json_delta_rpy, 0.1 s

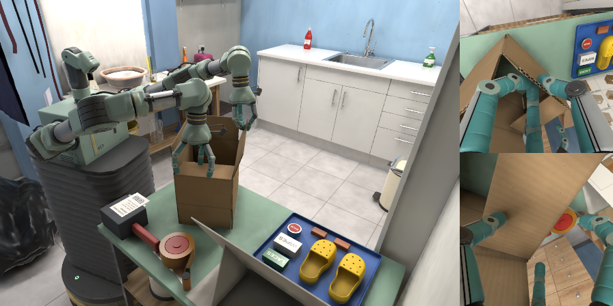R 575 -120 1019, 3 -18 -98, 18 -97 18, 106, tips 0 -53 147, 52 41 145, -51 37 145. L 663 109 1080, 17 -13 -98, 98 7 17, 4, tips 0 10 147, 10 -10 142, -2 -7 144. Base. Camera 957 -844 1544, -30 81 -50, 94 35 1

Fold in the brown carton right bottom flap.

{"right": {"position": {"x": 0.1, "y": -1.0, "z": -0.8}, "grip": 0.65, "index": {"index_x": -1.0, "index_y": -1.9, "index_z": -0.2}, "middle": {"middle_x": 1.4, "middle_y": -2.3, "middle_z": 0.8}}, "left": {"position": {"x": -0.2, "y": -0.6, "z": 0.1}, "grip": 0.00}}
